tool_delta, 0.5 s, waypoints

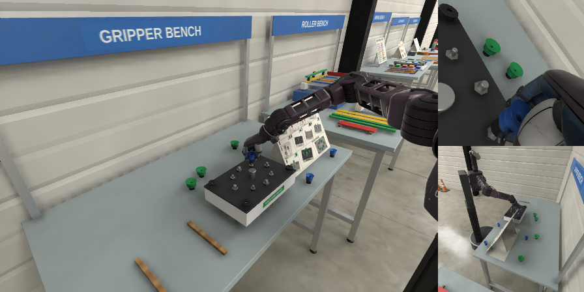R 118 493 803, 0 100 1, -95 0 32, 10, tips 9 27 103, 19 51 105, 3 48 103, -9 36 47, -19 35 42. Base. Camera 635, -1 47 88, 100 3 0

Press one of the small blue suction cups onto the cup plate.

R499501501500500500490t505520493i499485495m502496498r500500500l500500500 B500500500
